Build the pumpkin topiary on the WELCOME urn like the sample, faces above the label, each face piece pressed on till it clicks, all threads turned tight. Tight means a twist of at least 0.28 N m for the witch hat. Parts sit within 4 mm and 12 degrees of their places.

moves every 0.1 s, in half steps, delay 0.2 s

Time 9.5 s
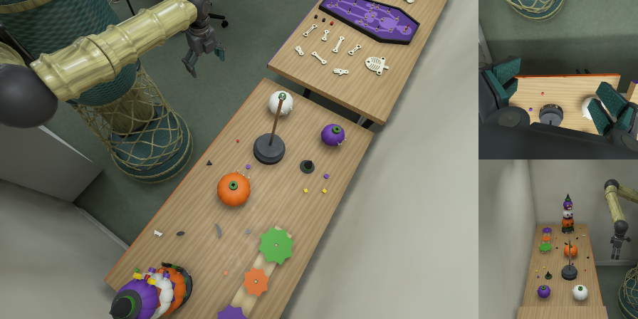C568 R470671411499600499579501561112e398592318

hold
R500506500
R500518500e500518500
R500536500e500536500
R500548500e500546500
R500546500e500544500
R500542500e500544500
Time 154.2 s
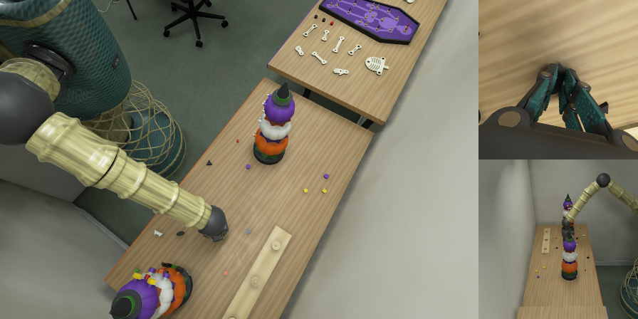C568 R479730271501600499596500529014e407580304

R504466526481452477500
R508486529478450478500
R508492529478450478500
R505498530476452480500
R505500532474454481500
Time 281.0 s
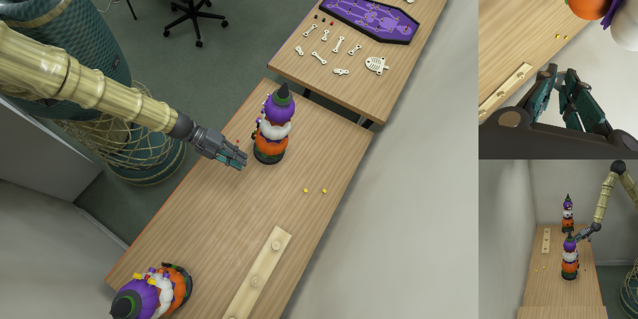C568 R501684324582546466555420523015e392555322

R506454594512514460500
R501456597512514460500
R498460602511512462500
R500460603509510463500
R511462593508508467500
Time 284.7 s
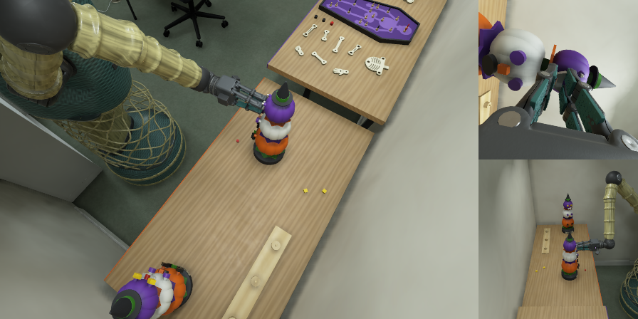C568 R517664363588499453499400500016e418566338

R498498501
R490498506
R476500515
R448506527499500504500
R428514536500502510500
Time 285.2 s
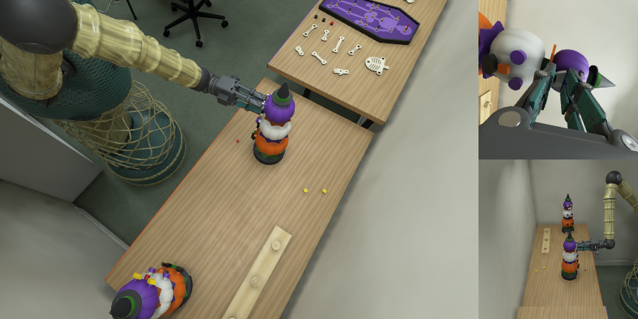C568 R516664364588499453499400500020e418566338

R431534529499506522500
R448558518499510539500
R472570504500512551500
R489566495501514556504
R496560493503514556500
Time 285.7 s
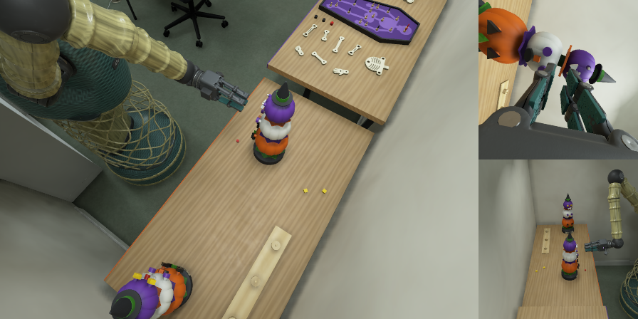C568 R501671370585513450516401501020e417564342

R498558493505514557500
R499554494507514557500
R498550493507514557500
R498546491507512555500e518524484
R498544491508512553500e524534477
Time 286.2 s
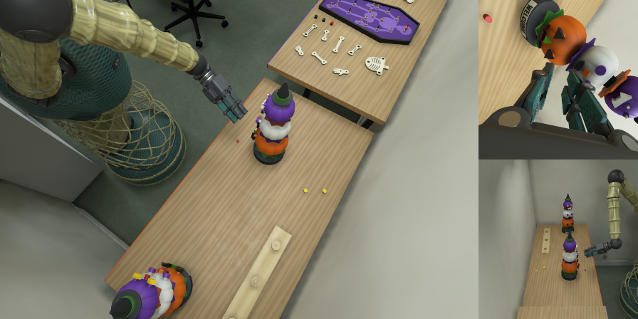C568 R499688368560554441562422493024e418564342

R496544491510514554500
R496542493512514554500
R496546493512514554500
R496556491512514554500
R498574493512510546500
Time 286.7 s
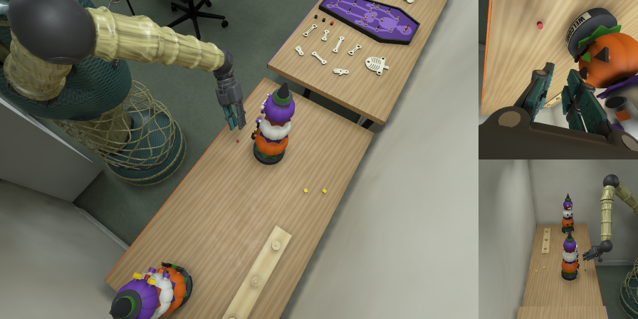C568 R498699366523577441589459480024e425573337

R499584494509508531500
R499566496505504515500
R498540500501502506500
R498516501500500502500
hold
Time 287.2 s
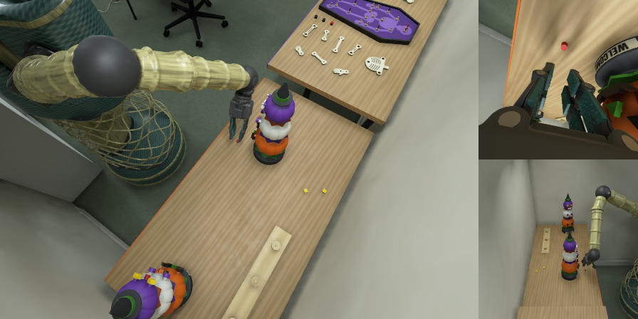C568 R498718364484584449595499468024e437592334

R500500500
hold
hold
R500510500
R498524500
R498538501
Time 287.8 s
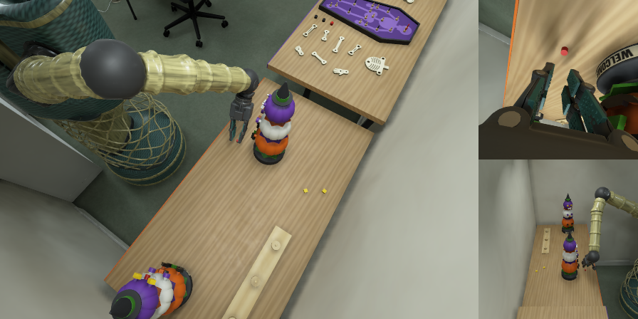C568 R497721365483584449595500468024e438593334

R500544502
R500534502
R500518500
hold
hold
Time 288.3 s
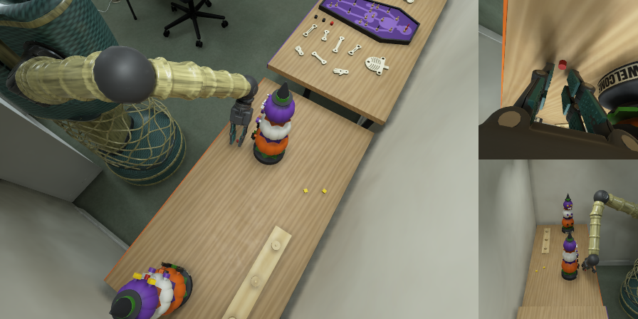C568 R497729365483584449595500468024e442599335

R500500502500500500482
hold
hold
R500498500
hold
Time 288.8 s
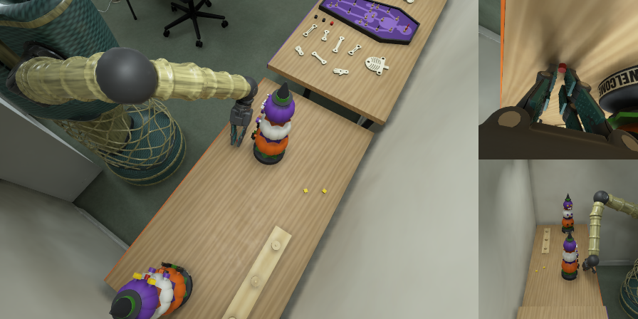C568 R497731365483584449595500468011e442599335

hold
hold
R500488500
R500470500500502498500
R500438502504506491500
R499412504506510483500
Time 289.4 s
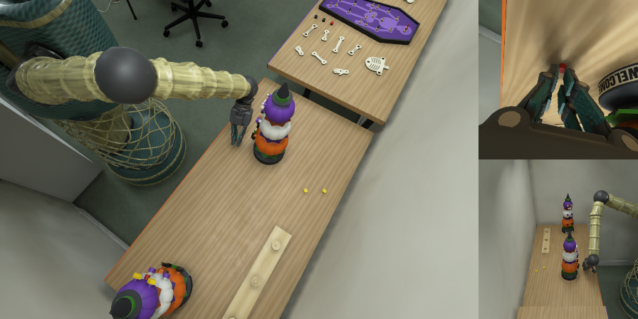C568 R497729365483584449595500468011e442599335

R500412508509518469500
R500428508512524460500
R502446509513526456500
R502456509515526456500
R500464508515526456500
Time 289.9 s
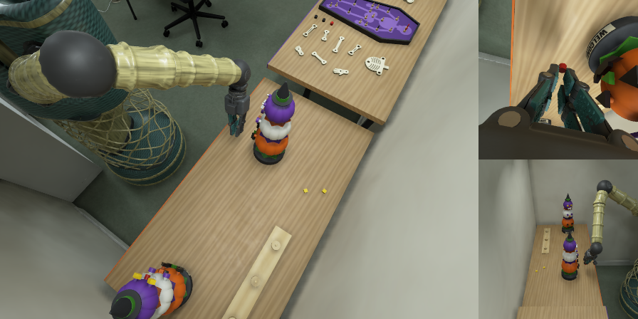C568 R497710366496590456588482456011e429584328

R500468508515526456500
R502472509512524458500
R502472507512524460500
R501472506511522462500
R501474506511522462500
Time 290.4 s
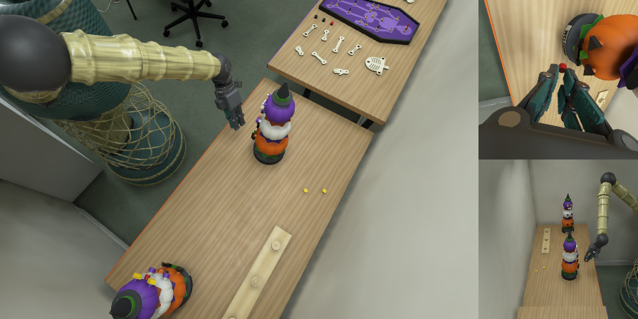C568 R498700368527590465558456432011e416573323

R501474506511522462500
R502472507513522462500
R501470506513522462500
R501472506511524462500
R501470506511524462500
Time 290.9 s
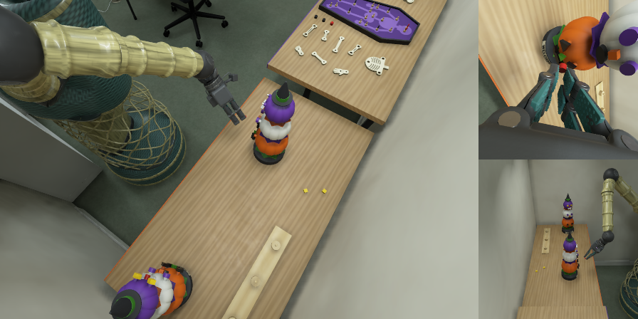C568 R498692370551579467525449418011e409567322

R502470507512524460500
R501468504512524458500
R501468504512526458500
R501466506513526456500
R500466508513526456500
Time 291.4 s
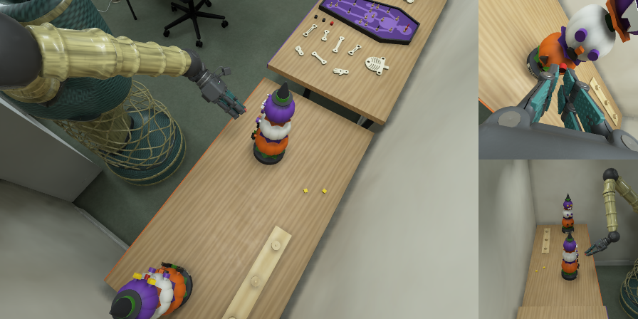C568 R499685371568562462491455411011e408568321

R501462506513526454500
R503458505513528454500
R508456502513528454500
R516452500513528454500
R533456490511524462500
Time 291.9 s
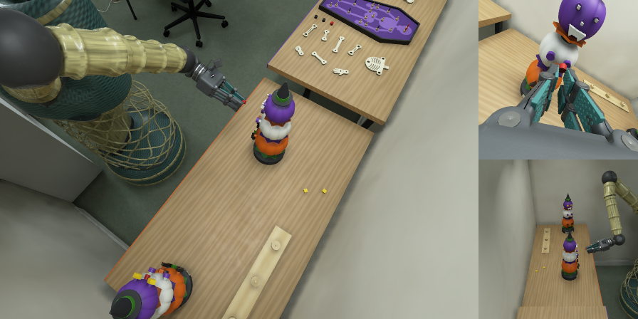C568 R499673373579534449452481414011e414571323

R548464481507518471500
R543478482504510482500
R530492487502506492500
R514498493
hold
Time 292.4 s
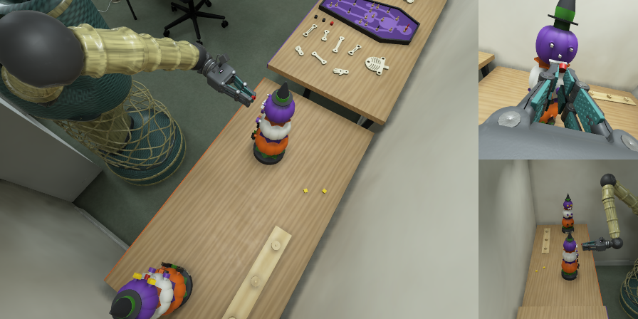C568 R508664369577517438437503423011e419574327

hold
hold
R500498498500498508500
R501496496500494518500
R502492492500490535500
R504490491499486547500
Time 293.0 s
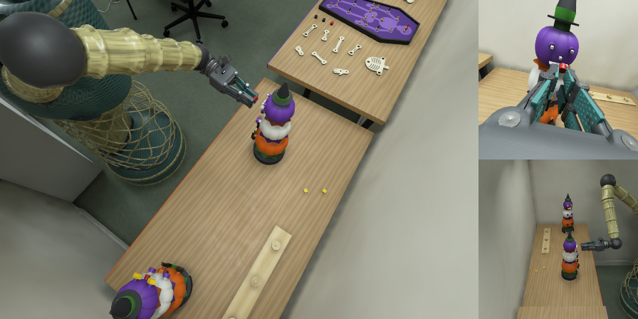C568 R510664369576518438436502423011e419574326

R504488491499484547500
R504490491498484541500
R504492493499488531500
R503494497500492518500
R502498499500496508500
